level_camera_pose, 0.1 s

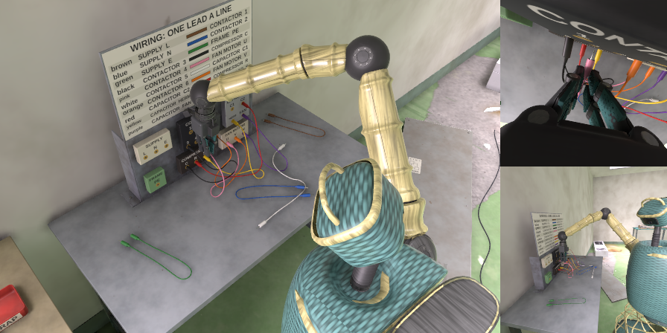R -149 1026 1086, -4 100 4, 74 0 67, 11. Base. Camera 1193, 0 72 70, 100 0 0
R463757522496600504574500567011 B500500500

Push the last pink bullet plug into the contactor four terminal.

R461757523496600504574500567000
